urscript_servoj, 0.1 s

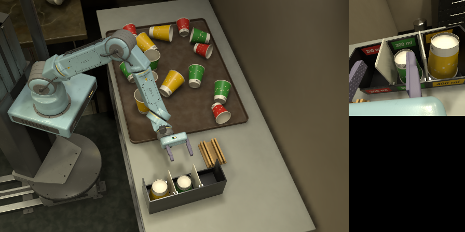R joints -16 51 -24 105 -133 65 -31, 678 -165 990, 57 -81 -10, -82 -57 -2, 67. Torso joints 525. Base. Camera 831 -904 2335, -12 56 -82, 96 29 5
servoj([-0.2762, 0.8837, -0.4169, 1.8359, -2.3234, 1.1361, -0.5404])
rq_move(18)
set_torso([0.525])
set_base([0.000, 0.000, 0.0000])

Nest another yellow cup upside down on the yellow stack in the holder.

servoj([-0.3633, 0.8177, -0.3591, 1.9236, -2.2285, 1.1799, -0.5098])
rq_move(3)
set_base([0.000, 0.000, 0.0001])
